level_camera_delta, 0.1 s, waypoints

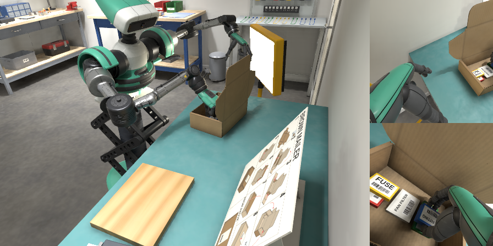R 103 580 967, 2 100 -1, 81 -2 -58, 35, tips 15 17 124, 24 67 125, 6 67 125, -10 42 56, -22 41 51. L 240 430 1280, -25 91 -35, -81 1 59, 96, tips 15 12 123, 24 -106 124, 6 -106 125, -10 -40 66, -21 -39 60. Base. Camera 616, -3 53 85, 100 5 0

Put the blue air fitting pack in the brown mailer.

R501503500500500500485t502519497i499492498m500492497r500500500l501499501 L500501500t501501500i500500500m500500500l500500500 B500501500
